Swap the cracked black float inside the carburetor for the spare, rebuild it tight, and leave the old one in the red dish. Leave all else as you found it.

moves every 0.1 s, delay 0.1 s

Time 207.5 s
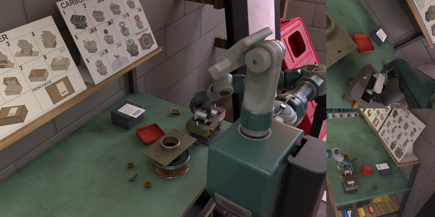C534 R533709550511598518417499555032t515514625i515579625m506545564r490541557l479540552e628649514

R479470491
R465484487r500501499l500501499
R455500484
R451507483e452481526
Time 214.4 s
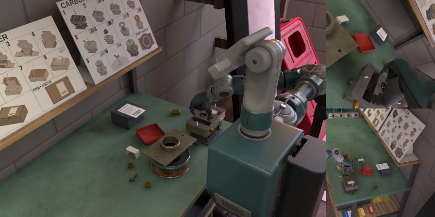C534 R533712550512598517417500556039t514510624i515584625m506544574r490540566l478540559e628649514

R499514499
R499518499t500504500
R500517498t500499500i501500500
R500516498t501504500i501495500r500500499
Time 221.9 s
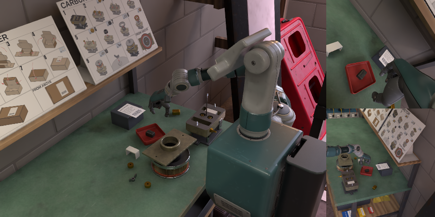C534 R490713561505599511407500538030t515516624i515578626m506543574r490540565l479539559e586641532

R535467503493485502500
R528472502494488502500
R520480501495491502500e515500495
R511490500e506499498
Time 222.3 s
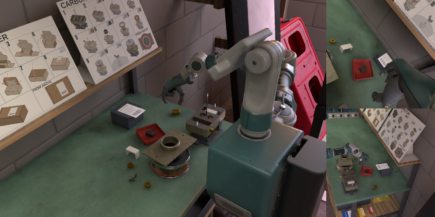C534 R504700562500600502402499519030t515516624i515578626m506543574r490540566l479539560e602641528

R504496499499498500500e502498499
Re500500500
R500499499
hold
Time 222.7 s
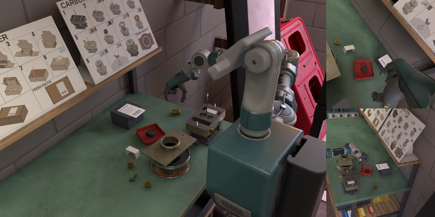C534 R505698562499600500401499516030t515516624i515578626m506543574r490540566l479539560e604641527

hold
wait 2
R501500499
hold
hold
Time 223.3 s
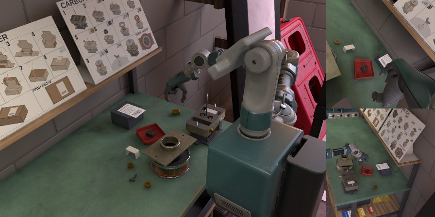C534 R505699563499600500401499516030t515516624i515578626m506543574r490540566l479539560e604641527

hold
B500498501
B500491503
B501481507
B502472510
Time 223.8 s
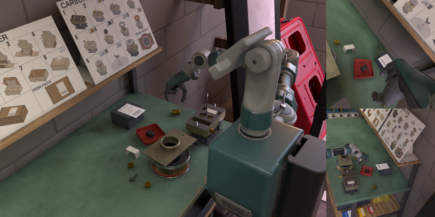C534 R506698564500600500401499515030t515516624i515578626m506543574r490540566l479539560e605641529

B502465513
B503460515
B503458516
B503459515
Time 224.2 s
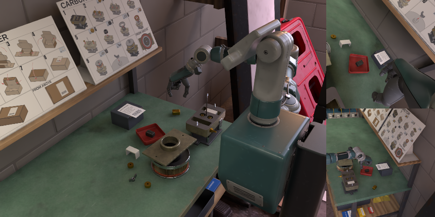C534 R509699575499600500401499511030t515516624i515578626m506543574r490540566l479539560e608641542

B503461514
B502466513
B502473510
B501482507
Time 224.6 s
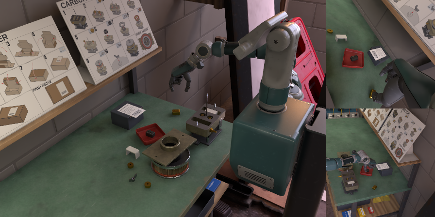C534 R511699586499600500400499507030t515516624i515578626m506543574r490540566l479539560e612641558

B501492503
hold
hold
hold
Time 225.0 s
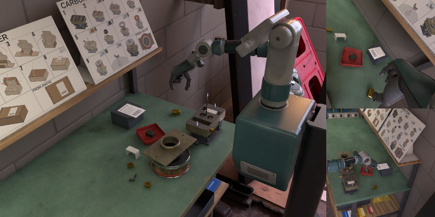C534 R511699588499600500400499506030t515516624i515578626m506543574r490540566l479539560e613641563

hold
hold
hold
hold
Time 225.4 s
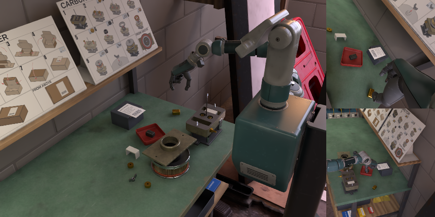C534 R511699588499600500400499506030t515516624i515578626m506543574r490540566l479539560e613641562

hold
R499508506
R497517515
R496523519
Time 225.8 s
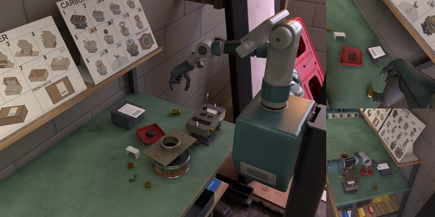C534 R511701591499600500400499506030t515516624i515578626m506543574r490540566l479539560e612641563

R495525519
R496527516
R497526513
R498526510
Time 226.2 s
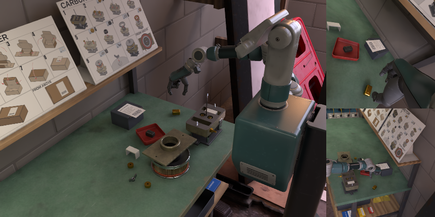C534 R509713599500600500400500506030t515516624i515578626m506543574r490540566l479539560e605644564

R498526509501500500500
R499527506e487509502
R499527503
R499523502
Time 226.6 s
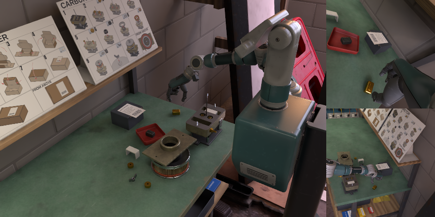C534 R508725603500600500400500506030t515516624i515578626m506543574r490540566l479539560e600648565

R500520501
R500511499
R501503498
hold
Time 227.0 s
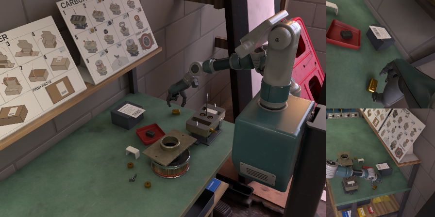C534 R508732604500600500400500506030t515516624i515578626m506543574r490540566l479539560e597652565

hold
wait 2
R499498498
hold
hold
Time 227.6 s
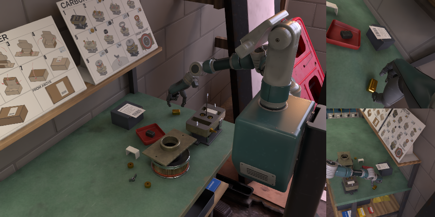C534 R508732604500600500400499506030t515516624i515578626m506543574r490540566l479539560e597652565

hold
R500499497506499499500
R500500497512499499500
R500500496514499499500
R500500496513499499500
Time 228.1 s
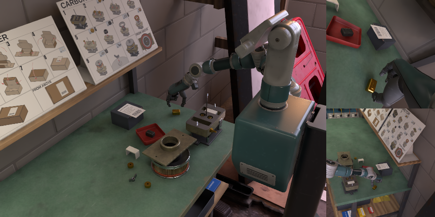C534 R507732604500600509400500505030t515516624i515578626m506543574r490540566l479539560e598650565

hold
R500499498502500500500
R500499498501500500500
hold
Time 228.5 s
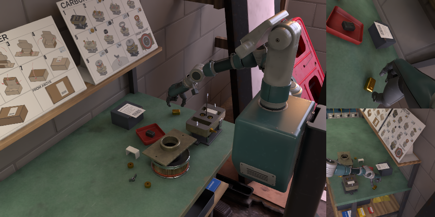C534 R507732604501598520400500504030t515516624i515578626m506543574r490540566l479539560e599648565

hold
hold
hold
R500505498
R501511498e493502501
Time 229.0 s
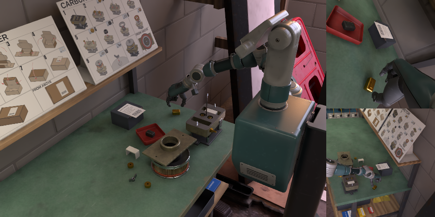C534 R507732604501598521400500504030t515516624i515578626m506543574r490540566l479539560e599648565

R501514498e494503500
R500512498
R501512498
R501510498
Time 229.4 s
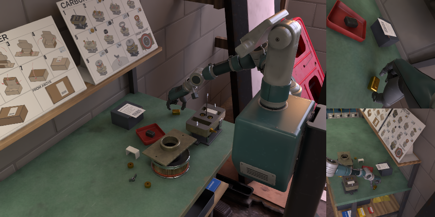C534 R508738604501598521400500504030t515516624i515578626m506543574r490540566l479539560e597649565

R501506498
hold
R500499498
hold
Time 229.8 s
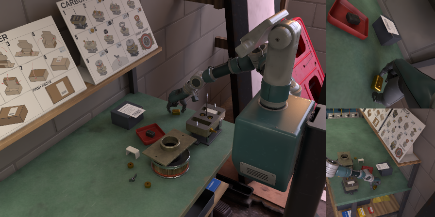C534 R508741604501598521400500504030t515516624i515578626m506543574r490540566l479539560e596651565

Rt500503500i500496499
Rt500505500i500494499
Ri500495500
Rt500504500i500496500
Rt501500500i500496500
Rt500502500i500497500
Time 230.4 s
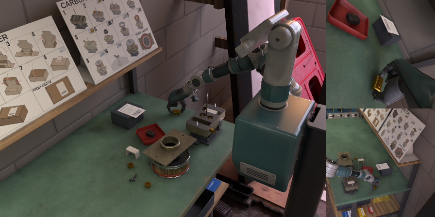C534 R508741604501598521400500504023t515520624i515573625m506543574r490540566l479539560e596651565

Rt501507499i501494499m500500498r500500498l500501498
Rt500509499i501493499m500500497r500500497l501500497
R500498497t500510498i501491498m500500497l501500497
R500490496m500500497r500500497l501501497
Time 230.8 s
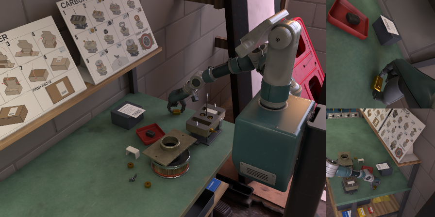C534 R508741604501598521400500504022t515521624i515572625m506543572r490540563l479539557e596651565

R500481495m500500497r500500497l501500498
R501476493t501509499m500500497l500500498
R501474493m500500497r500500497l500500498
R501474493
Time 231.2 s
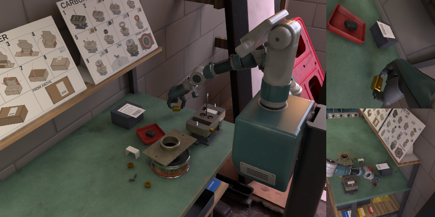C534 R508733602501598521400500504021t515521624i515571625m507543568r490540560l479540554e598648565

R500473493m500500497r500501497l500501498
R501473493e509490498
R502473493e507491499
R503473491498500500500m500501498r499501499l500501499e509492498
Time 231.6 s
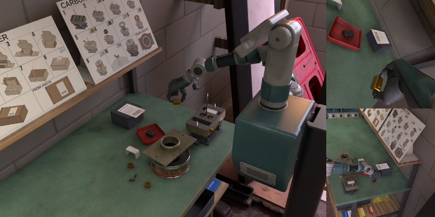C534 R508722600501598521400500504021t515521624i515571625m507543565r491541557l479541552e603644565

R503473489496500500500
R503472487493500500500
R504472485492501501500m500501499r500502499
R505472483492501501500
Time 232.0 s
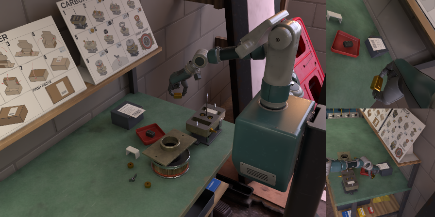C534 R509710596500599514400500505022t515521624i515571625m507544563r490542556l478541551e607641564

R505472482491501501500
R504476484492501500500
R504482487494500500500
R502491492497500500500
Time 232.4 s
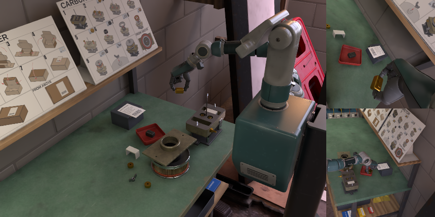C534 R511700589500600502400500506022t515521624i515571625m507545562r490543556l478541551e612640563

R501496496
hold
hold
B500501500
B499509497
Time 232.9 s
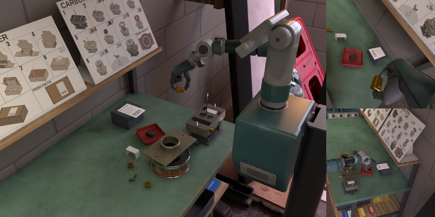C534 R511698588500600501400500506022t515521624i515571625m507545562r490543556l478541551e613640562

B498523491
R499498496500500500500 B496538486
B495550482
B494555481
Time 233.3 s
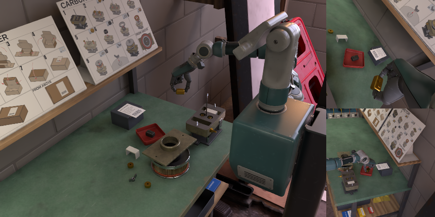C534 R511698582499600500400499509022t515521624i515571625m507545562r490543556l478541551e612640554

B495553481
B496545483
B497532487
B499516494
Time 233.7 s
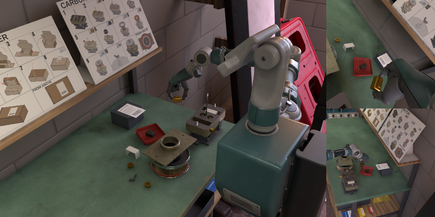C534 R508698564500600501401500514022t515521624i515571625m507545562r490543556l478541551e607640532

hold
hold
hold
hold
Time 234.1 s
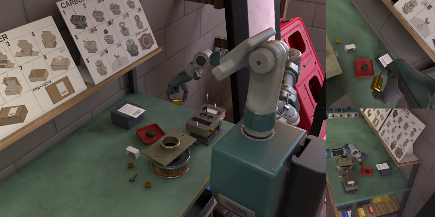C534 R508698563499600500401499515022t515521624i515571625m507545562r490543556l478541551e606640528

hold
hold
hold
hold
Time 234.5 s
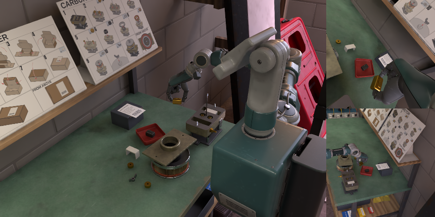C534 R507698563499600500401499515022t515521624i515571625m507545562r490543556l478541551e606640528

R501487498
R504476496501502500500
R515485491503507498500
R526501486505513497500
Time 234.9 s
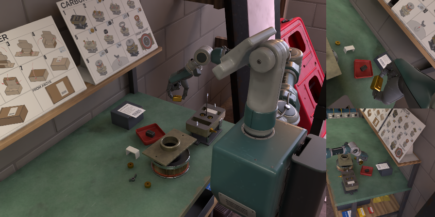C534 R508693562499600501401499516022t515521624i515571625m507545562r490543556l478541551e608639528

R532511484507516497500
R533515484507517497500
R532517484507517497500
R531518484507517497500
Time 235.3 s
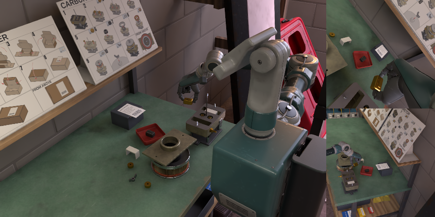C534 R521696557505599510407501538022t515521624i515571625m507545562r490543556l478541551e620644522

R526523486506514497500
R521529489504511498500
R512529494502506499500
R504525497501502499500
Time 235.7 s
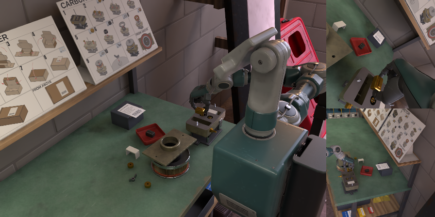C534 R533707552511598517418500557022t515521624i515571625m507545562r490543556l478541551e629649516

R500514499
hold
Rt499509499
hold
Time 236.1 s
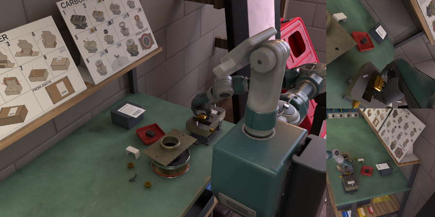C534 R534714552512598517419500558022t515521624i515571625m507545562r490543556l478541551e628649516

R499499498
R497500497500501500500
R495500495501501499500
R496500495506501496500t501509498i501492499
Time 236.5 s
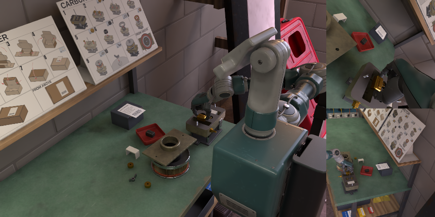C534 R533713551512598517419500559022t514521625i515571625m507545562r490543556l478541551e628649517

R498500495511501493500
R498501495513500491500
R497502495512500491500
R497503495508500495500
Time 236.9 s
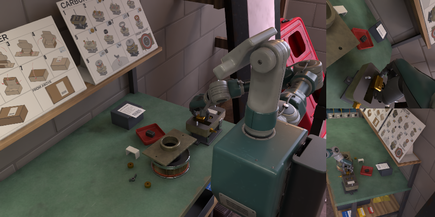C534 R533714550521593530419499559022t514521624i515572625m507545562r490543556l478541551e623647520

R498503496502500499500
R500501498496500503500
R501500499492500505500
R502501500490500507500
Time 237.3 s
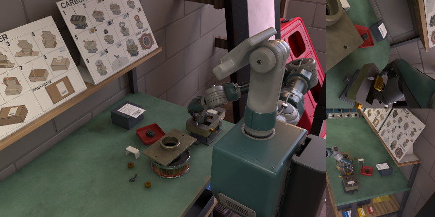C534 R532715550523591534419499559022t514522624i515572625m507545562r490543556l478541551e620647522

R502502501490500507500
R502502501491500506500
R501503501494500505500t502508498i501491498
R501506500497500503500
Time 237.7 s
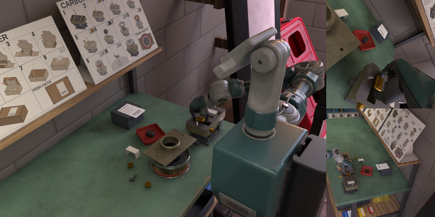C534 R532716550515597520420500559022t514522624i515572625m507545562r490543556l478541551e625648519

R502510500
R502511499
R501510499
R499507499
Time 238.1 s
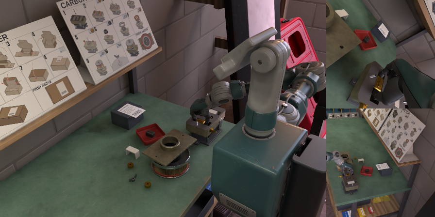C534 R533720550512598517420500559022t515521624i515571625m507545562r490543556l478541551e626649518

R498504500
R498502500
R497501501
R497501501
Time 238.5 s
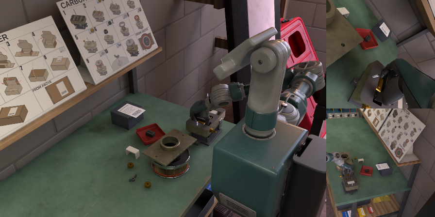C534 R532722551512598517420500559023t515520624i515570625m507545562r490543556l478541551e624648519

R497500501t501511499i501495499
R498501500
R500502499
R501502498
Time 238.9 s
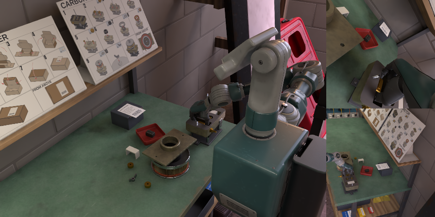C534 R532723551513598517420500560024t515518624i515569625m507545562r490543556l478541551e624648520

R501501497
hold
hold
hold
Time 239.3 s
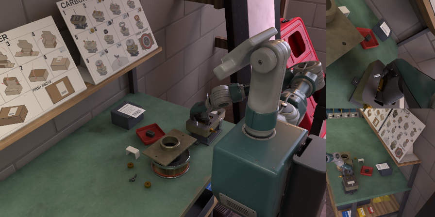C534 R533724551512598517420500560023t514520624i515571625m507545562r490543556l478541551e624649519

Rt501505500i500497500
Rt501500500i500499500
Rt500499500i500501500
Rt500498500i500502500
Rt500498500i500503500
Rt500498500i500503500
Rt501497500i500503500
Rt501497500i500504500
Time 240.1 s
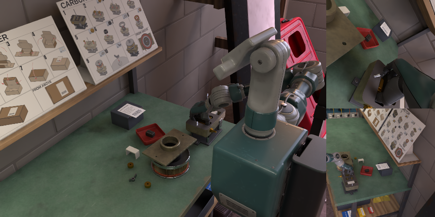C534 R533724551512598517420500559027t514517624i515573625m507545562r490543556l478541551e624649519

Rt501497500
Ri500504500
hold
Ri500505500
R500494499
R500483498t501497499i500506500
R500472498
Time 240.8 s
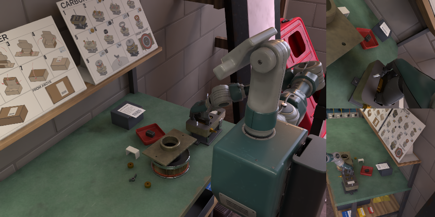C534 R533722551512598517420500559031t514515624i515575625m507545562r490543556l478541551e625649519

R500464498t500501500m500500501r500499501l500500501
R490467495i500499500m500499505r500498503
R473476490500499500500t500502501m500498507r500497504l500498505
R459487486m500498508r500499506l500499503e465487522
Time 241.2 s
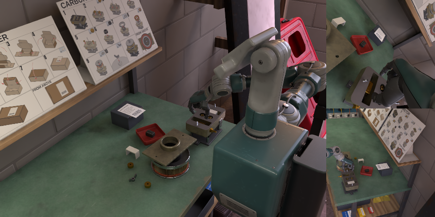C534 R530709550512598517420499559032t515514624i515579625m507544565r490542558l478541552e626648518

R452497483m500500506r500499504l501497504e456484524
R450502482500499500500m500501504l501499503
R451502483500499500500m500501503r500500502l501499503
R452503482r500500502
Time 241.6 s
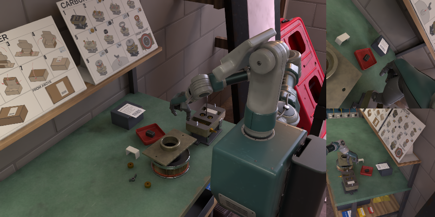C534 R509708543512598517419500558031t515515625i515578625m507544573r490540563l479539557e607642528

R452504482r500500502l500500502
R452503482500499501500r500500502
R452503482e449496504
R452503482500499500500e446495500
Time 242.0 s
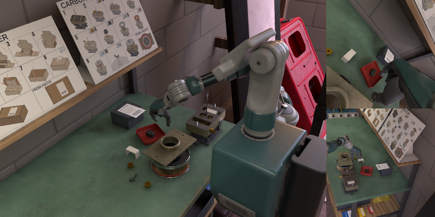C534 R488709536512598517418500557031t515515625i515578625m506544574r490540565l479539560e583639533

R451503482500499500500
R453506482
R455511483500499501500
R464522486
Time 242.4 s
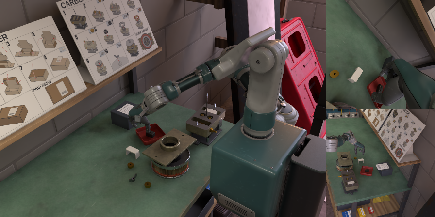C534 R467712529512598517418500557031t515515625i515578625m506544574r490540566l479539560e560639532

R479535492e473517493
R492538496
R499531498
R501520499
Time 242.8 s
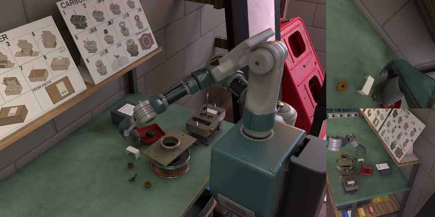C534 R459726526512598517417500556031t515515625i515578625m506544574r490540566l479539560e547645529

hold
R500501499
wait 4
R501500499
hold
hold
